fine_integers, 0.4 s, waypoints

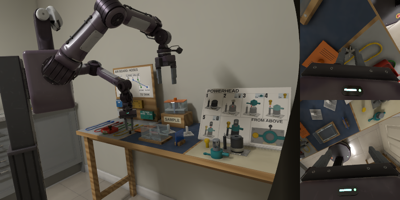R 535 -289 346, 0 0 -100, 0 -100 0, 110. L 481 107 41, -1 0 -100, -89 46 1, 25. Base. Camera -26 -1108 412, 48 86 -15, 86 -50 -10
53525,-28916,34566,-31405,-6,27,11000,48090,10703,4126,16260,-26813,-84,2526,0,0,0

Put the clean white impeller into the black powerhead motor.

53531,-28880,34559,-31413,-4,12,11000,48090,10703,12126,15058,-27601,-52,1962,18,-11,0
